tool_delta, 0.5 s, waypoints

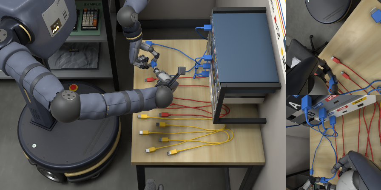R 27 1276 942, -41 25 88, 66 74 10, 13, tips 15 27 124, 15 67 126, 7 44 74, -10 40 66, -21 39 60. L 10 1298 990, 78 52 -34, 59 -80 13, 8, tips 18 -31 106, 18 -62 108, 6 -45 63, -10 -42 56, -22 -41 51. Camera 1394, -2 84 55, 100 3 0

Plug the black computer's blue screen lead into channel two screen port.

R497503503500495497501t500500500i500500500m500500500r500500500l500500500 L500500500500500500492t500495498i501508497m500501501r500500500l500500500
